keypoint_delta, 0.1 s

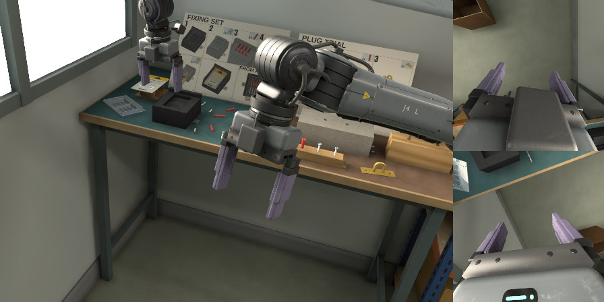R -136 454 1106, 8 100 2, 91 -7 -40, 94. L 71 389 532, -16 96 -23, -77 3 64, 94. Base. Camera 659, 5 51 86, 100 -10 0

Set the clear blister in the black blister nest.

R498500544495498500498502505 L500500500 B500500500
